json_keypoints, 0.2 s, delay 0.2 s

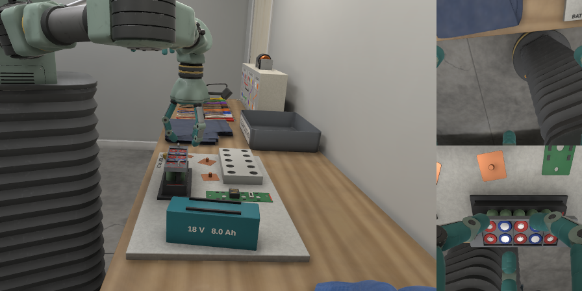R 386 -324 138, 0 1 -100, -81 -58 0, 51, tips 0 -33 147, 29 17 147, -30 17 147. L 439 103 331, 0 0 -100, 0 -100 0, 142, tips 0 82 147, 71 -41 147, -71 -41 147. Base. Camera 60 -1074 379, 46 83 -30, 88 -47 6
{"right": {"points": [385.6, -325.1, 257.9, 414.7, -303.7, 138.0, 356.6, -345.1, 137.8], "thumb": [0.0, -32.9, 146.6], "index": [29.0, 16.7, 146.9], "middle": [-30.2, 17.2, 146.6]}, "left": {"points": [439.7, 102.7, 450.8, 439.5, 21.7, 330.8, 439.4, 183.8, 330.9], "thumb": [0.0, 82.0, 146.6], "index": [71.1, -41.0, 146.5], "middle": [-71.1, -41.0, 146.5]}, "base": [0.0, 0.0, 0.000]}

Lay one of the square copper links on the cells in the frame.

{"right": {"points": [454.2, -321.6, 240.5, 471.1, -309.7, 120.6, 437.2, -332.9, 120.5], "thumb": [0.0, -19.9, 146.7], "index": [17.4, 10.0, 147.0], "middle": [-14.6, 8.6, 146.8]}, "left": {"points": [441.3, 103.3, 450.2, 441.0, 22.2, 330.2, 440.9, 184.3, 330.2]}, "base": [0.0, 0.1, 0.000]}
